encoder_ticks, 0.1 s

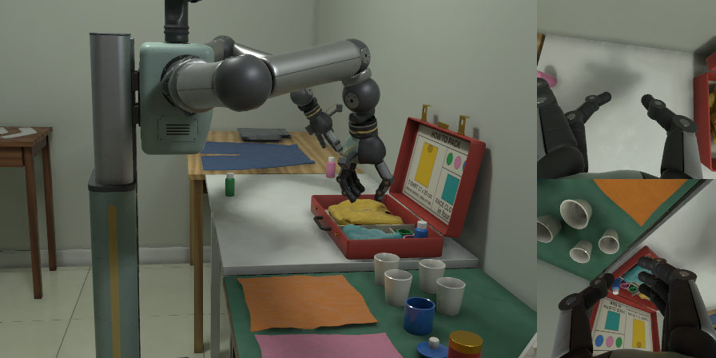R joints 132 83 -120 120 -80 13 -6, 452 -386 976, 21 21 -96, -70 71 1, 34, tips 0 -27 145, 23 25 147, 0 25 146, -23 25 147. L joints 115 63 -123 113 -50 -20 -136, 621 336 934, 59 -1 -81, -1 -100 0, 44, tips 0 31 145, 23 -103 129, 0 -30 147, -23 -100 131. Torso joints 680. Base. Camera -29 -1598 1312, 20 95 -24, 98 -20 3
3551,2990,679,3409,1134,2192,1977,34,0,-27,145,23,25,147,0,25,146,-23,25,147,3360,2767,646,3339,1475,1819,498,44,0,31,145,23,-103,129,0,-30,147,-23,-100,131,680,0,0,2048

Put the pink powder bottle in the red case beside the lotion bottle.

3551,2990,679,3410,1134,2192,1978,35,0,-27,145,23,25,147,0,25,146,-23,26,147,3359,2822,646,3299,1480,1837,442,44,0,32,145,23,-103,129,0,-29,147,-23,-103,128,680,0,0,2048
